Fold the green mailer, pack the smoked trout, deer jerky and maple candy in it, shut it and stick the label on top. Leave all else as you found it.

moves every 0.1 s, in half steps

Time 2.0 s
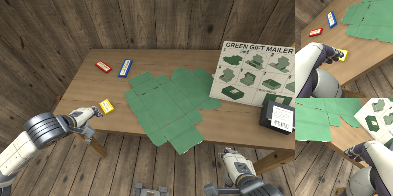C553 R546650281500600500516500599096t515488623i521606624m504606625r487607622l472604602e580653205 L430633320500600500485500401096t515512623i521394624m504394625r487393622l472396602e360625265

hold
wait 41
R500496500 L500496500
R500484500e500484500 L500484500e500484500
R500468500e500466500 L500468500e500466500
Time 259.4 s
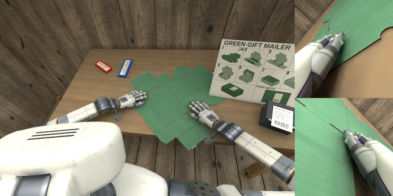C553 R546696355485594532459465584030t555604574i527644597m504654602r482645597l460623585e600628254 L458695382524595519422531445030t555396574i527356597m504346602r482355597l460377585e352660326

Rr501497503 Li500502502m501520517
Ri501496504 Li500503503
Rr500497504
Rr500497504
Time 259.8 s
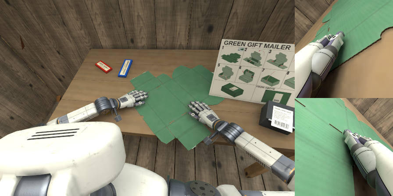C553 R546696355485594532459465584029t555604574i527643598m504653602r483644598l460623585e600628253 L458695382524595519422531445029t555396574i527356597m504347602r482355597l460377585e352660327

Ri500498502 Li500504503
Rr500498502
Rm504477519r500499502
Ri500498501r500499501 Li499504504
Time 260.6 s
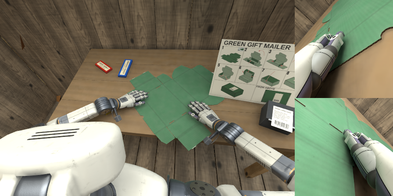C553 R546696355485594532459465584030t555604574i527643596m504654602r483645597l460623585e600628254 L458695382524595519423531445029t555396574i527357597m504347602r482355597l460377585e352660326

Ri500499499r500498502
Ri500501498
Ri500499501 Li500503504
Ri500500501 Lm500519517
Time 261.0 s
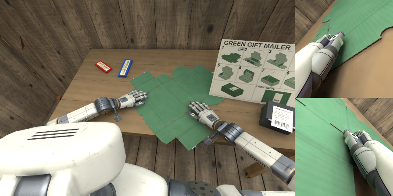C553 R546696355485594532459465584030t555604574i527644594m504654601r482645597l460623585e600628254 L458695382524595519423531445029t555396574i527357597m505347602r482355597l460377585e352660326

Ri499501501 Li500503503
Ri499499502
Ri499499502m504475520r500497503
Ri500499502 Lm501519516
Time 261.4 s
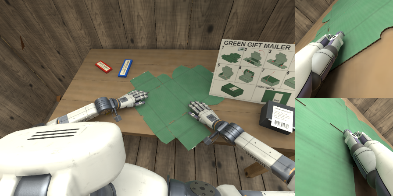C553 R546696355485594532459465584030t555604574i527644595m504654601r482645597l460623585e600628254 L458695382524595519422531445030t555396574i527357597m504346602r482355597l460377585e352660326

Ri500499502
Li500503504
Ri500498502m504475521r500497504
Li500502503
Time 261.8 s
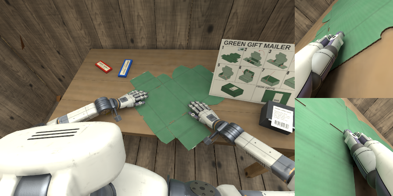C553 R546696355485594532459465584030t555604574i527644596m504654601r482645597l460623585e600628254 L458695382524595519422531445029t555396574i527357597m504347602r482355597l460377585e352660327

Ri500498502
Ri500498503 Li500502502
Rm504474521 Li500501502
hold
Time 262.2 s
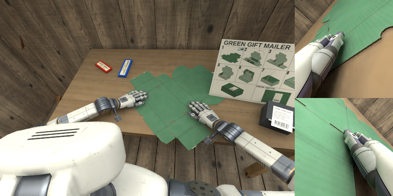C553 R546696355485594532459465584030t555604574i527644596m504654601r482645597l460623585e600628254 L458695382524595519422531445030t555396574i527356596m504347602r482355597l460377585e352660327

Ri500497503 Li500502502m500519517
Li499503504
Li499503503
hold
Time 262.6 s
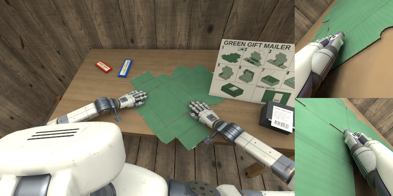C553 R546696355485594532459465584030t555604574i527644596m504654602r482645597l460623585e600628254 L458695382524595519422531445030t555396574i526356597m504347602r482355597l460377585e352660326

Li500506506
Li500502502
Li501502501m501518516
Li501501500
Li501501500
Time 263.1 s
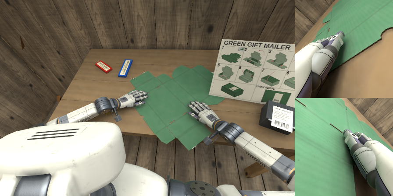C553 R546696355485594532459465584030t555604574i527644596m504654602r482645597l460623585e600628254 L458695382524595519423531445029t555396574i526357598m504347603r482355598l460377585e352660326

Ri500497503 Li500502499r500500499
hold
Rr500496503 Li500503501m501518516
Rm505474521 Li501499498r500501501
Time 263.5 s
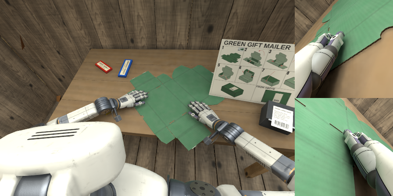C553 R546696355485594532459465584030t555604574i527644596m504654602r482645598l460623585e600628254 L458695382524595519422531445029t555396574i527357596m504346602r482355597l460377585e352660326

Li501501501r500499499
Ri500497504r500495504 Li501498497
Rr500496504 Li500501502
Rr500497504 Lr500501502
Rr500497504 Li499500502
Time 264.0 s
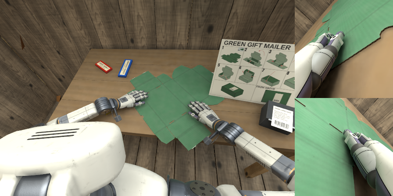C553 R546696355485594532459465584029t555604574i527643597m504653602r482644598l460623585e600628254 L458695382524595519422530445030t555396574i527356595m504346601r482354596l460377585e352660326

Ri500497503 Li499501502
Rr500496505 Lm500520517
Rm504474520
Rr500497504 Li500502503
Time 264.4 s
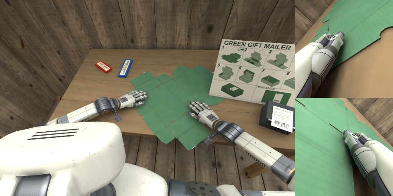C553 R546696355485594532459465584029t555604574i527643597m504653603r482644598l460623585e600628253 L458695382524595519422530445030t555396574i527356596m504346601r482354597l460377585e352660327

Rr500498503 Li500501502m501520518r500501502
Rr500498502 Li500502503
Ri499498502m504475519r500498502 Lr500501501
hold
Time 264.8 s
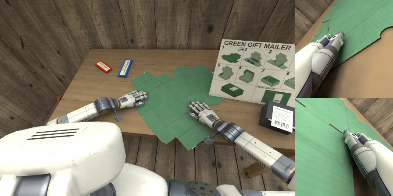C553 R546696355485594532459465584029t555604574i527643597m504653602r482645598l460623585e600628253 L458695382524595519422530445030t555396574i527356596m504346602r482355598l460377585e352660327

Lr500501501
Rm504475520
Lr500500499
Lm501520517r500500499
R500516496r500498502 L497512501r500500499
R499486497 L497482501r500500499
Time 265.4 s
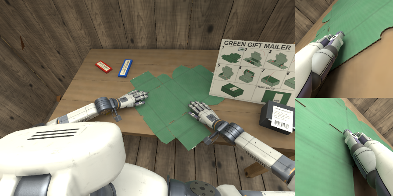C553 R546695355485594531459465584029t555604574i527643597m505652603r482644598l460623585e600628253 L458694382524595519422530445029t555396574i527357597m505348603r483356599l460377585e352659327

R499456497i500498503 L503456502i500501501r500500498
R499434497i500501499r500501499 L518442502i500500499m499516513r500497496
R500428504489500491500i501502498m501488509r500502498 L542448500i500499499m498512508
R502434527488504481500m499507496 L568470500496502502500i500499499m499498499
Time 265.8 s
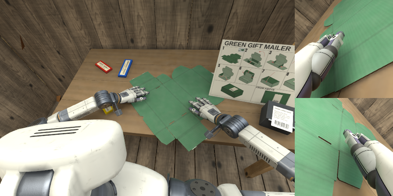C553 R546684355489596525458472586017t555604574i526642598m508630621r482644599l460623585e600624252 L461684382520597515422525443019t555396574i527357598m505367619r483357601l460377585e356656332

R506450544486510473500m497520485e499516558 L584492501i500499499m499486490
R508464552485512467500m496519483 L589502501499502502500m500484488
R508474552485512467500m497513488 L589502501500502500500m500489490
R508478552487512468500m499506494 L590500500m500494494
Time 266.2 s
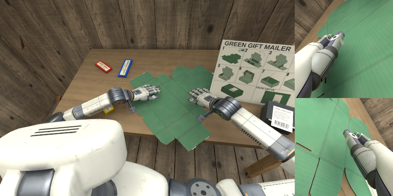C553 R548676363508598517460488591027t555604574i527643597m505650606r482645598l460623585e600629266 L477683382519597514420524444027t555396574i527356597m504353609r483357600l460377585e372660341

R508480552488512466500 L590500500500504500500m500495494e579504528
R508480552488512466500m500502498 L587500500e578500525
R507480554486512465500m500502497 L587500500e580500519
R508482552486512465500m500502497 L587502500501502498500
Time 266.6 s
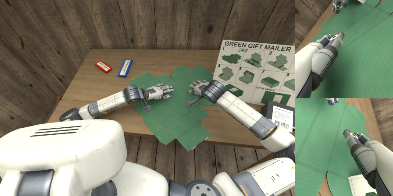C553 R551671375535594504469507595030t555604574i527643597m504654601r482645598l460623585e594632286 L498683382520597513419523446030t555396574i527356597m504347602r483357600l460377585e390660346

R508480552488510466500m500499500 L573500501
R508482552488510466500m500499501 L539502498
R505480553488512466500 L510500499
R505480553487512468500
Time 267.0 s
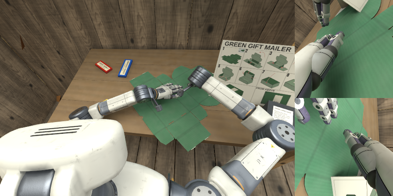C553 R553667384553584494478521595030t555604574i527643597m504654601r482645598l460623585e585630304 L508683382520597513419524447030t555396574i527356597m504347602r483357600l460377585e399660347

R507480554487510468500
R509482553488510466500
R509484550488510466500
R508484552488512466500
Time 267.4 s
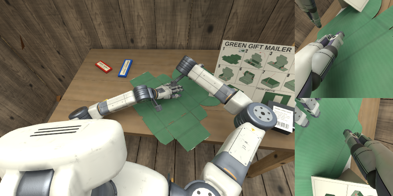C553 R556661396572566480495534594029t555604574i527643597m504654602r482645598l460623585e573627319 L507683383520597513419524447030t555396574i527356597m504347602r483357600l460377585e398660347

R508482552488512466500
R509482553488510466500
R508486543489508472500
R504494524
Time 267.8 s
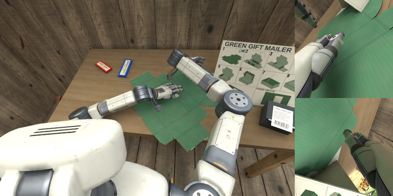C553 R558657406583546468511542590029t555604574i527643597m504654602r482645598l460623585e558623330 L507683383520597513419524447030t555396574i527356597m504347602r483357600l460377585e398660347

hold
hold
hold
hold
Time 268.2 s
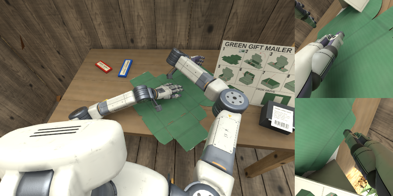C553 R558657406583545468512542590029t555604574i527643597m504654602r482645598l460623585e557623330 L507683382520597513419524447030t555396574i527356597m504347602r483357600l460377585e398660347

hold
R500500500
L499500502
hold
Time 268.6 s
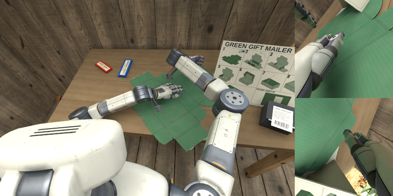C553 R558657406583545468512542590029t555604574i527643597m504654602r482645598l460623585e557623330 L507683383520597513419524447030t555396574i527356597m504347602r483357600l460377585e398660347

hold
hold
hold
Rt511492504i499495505m500497502
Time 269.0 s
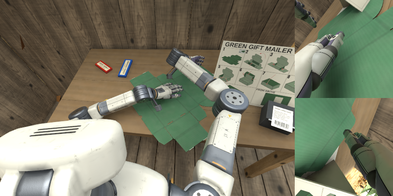C553 R558657406583545468512542590029t555604574i527643597m504654602r482645598l460623585e557623330 L507683383520597513419524447030t555396574i527356597m504347602r483357600l460377585e398660347

Rt523467520i497486514m500487511r501495506l501499502
Rt514438538i495472522m500472519r503487512l504494507
Rt479416544i495471520m500469517r504473519l508488512
Rt441416529i497481511m500471511r504470517l509487512
